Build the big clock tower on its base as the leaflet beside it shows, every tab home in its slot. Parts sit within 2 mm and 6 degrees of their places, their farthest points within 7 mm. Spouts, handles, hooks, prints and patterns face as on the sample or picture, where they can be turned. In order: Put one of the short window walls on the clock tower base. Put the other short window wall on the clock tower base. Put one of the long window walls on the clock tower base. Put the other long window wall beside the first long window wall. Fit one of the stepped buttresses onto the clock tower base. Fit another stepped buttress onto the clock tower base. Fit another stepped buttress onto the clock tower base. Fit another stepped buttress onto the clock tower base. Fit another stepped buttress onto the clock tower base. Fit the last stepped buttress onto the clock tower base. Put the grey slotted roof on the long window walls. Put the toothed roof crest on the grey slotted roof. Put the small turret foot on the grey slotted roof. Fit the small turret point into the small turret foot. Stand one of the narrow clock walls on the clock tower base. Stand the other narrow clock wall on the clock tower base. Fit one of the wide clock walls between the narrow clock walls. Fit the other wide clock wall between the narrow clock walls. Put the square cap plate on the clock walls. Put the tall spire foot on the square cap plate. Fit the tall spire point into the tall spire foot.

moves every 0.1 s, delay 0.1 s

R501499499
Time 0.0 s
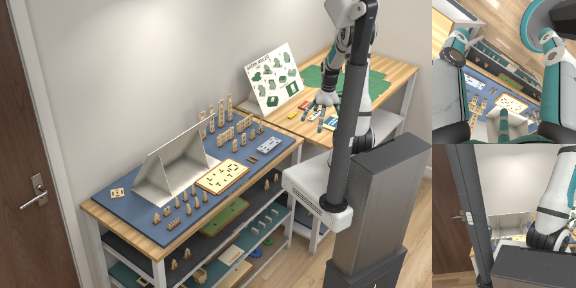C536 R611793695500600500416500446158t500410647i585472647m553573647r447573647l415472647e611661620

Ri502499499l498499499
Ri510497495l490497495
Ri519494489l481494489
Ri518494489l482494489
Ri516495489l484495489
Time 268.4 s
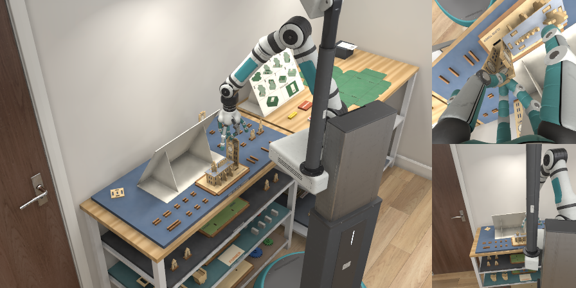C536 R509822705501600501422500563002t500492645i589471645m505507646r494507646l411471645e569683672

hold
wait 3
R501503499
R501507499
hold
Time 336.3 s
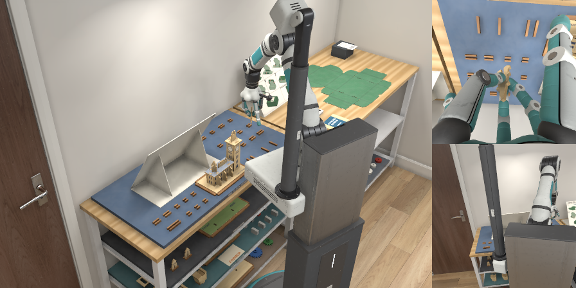C536 R535816746501600500400501498003t500491646i600467640m506507647r494508647l400468640e562690670

R484477468499482500500m490486489r508492494
R484477467499482500500
R484477467499482500500
R484478467499482500500
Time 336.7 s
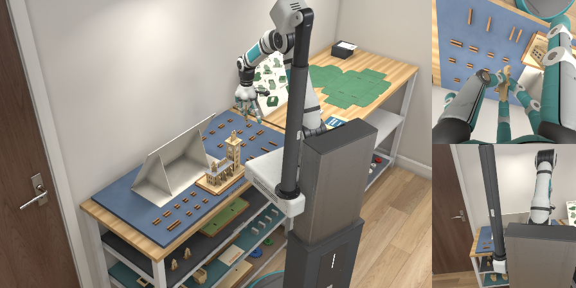C536 R528806732501600500405501470003t500491646i600467640m506507647r494508648l400468640e563683657

R484479467499482500500
R484480466499482500500
R484481465499482501500
R483486465499482501500
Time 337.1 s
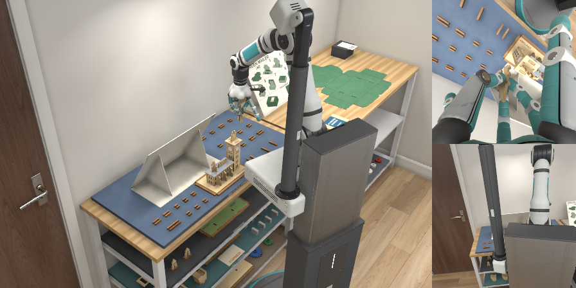C536 R520797717502600500417501445003t500491646i600467640m506507647r494508648l400468640e565677645

R484492466498483500500t499515491r507493495
R489503476499487500500
R495511487499492500500
R499509495499496500500t499514491m489485488r507492494
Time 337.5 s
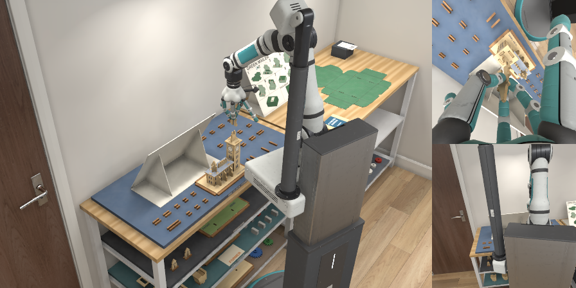C536 R513794703502600499433501426003t500492646i600467640m506508647r494509648l400468640e566675637

R501503499
R502500500500500501500
hold
hold
